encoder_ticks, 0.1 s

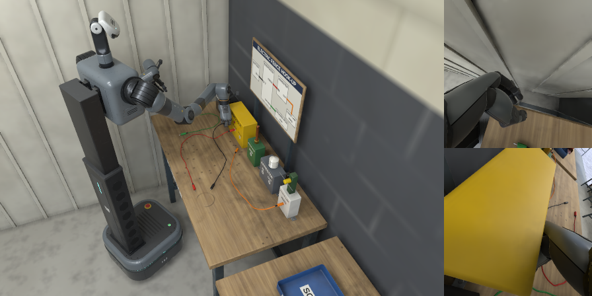R joints 37 8 -17 56 11 -103 144, 610 -219 928, 18 30 -94, -55 -76 -35, 5, tips 15 36 122, 24 58 125, 6 58 125, -14 43 56. L joints 0 13 -16 116 0 -103 131, 498 228 1012, 41 -44 -80, 18 -82 54, 23, tips 17 -27 124, 25 -67 125, 6 -67 125, -13 -40 67. Torso joints 845. Base. Camera -619 -1347 2246, 53 51 -68, 68 -73 -1
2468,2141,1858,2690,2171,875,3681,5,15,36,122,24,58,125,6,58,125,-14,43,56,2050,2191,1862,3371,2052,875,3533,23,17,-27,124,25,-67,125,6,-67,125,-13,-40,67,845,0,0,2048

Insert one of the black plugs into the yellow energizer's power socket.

2489,2140,1857,2659,2178,887,3678,0,23,77,99,22,34,113,6,36,112,-13,43,56,2053,2191,1863,3367,2054,876,3533,23,16,-27,124,25,-67,125,6,-67,124,-13,-40,67,845,0,0,2048
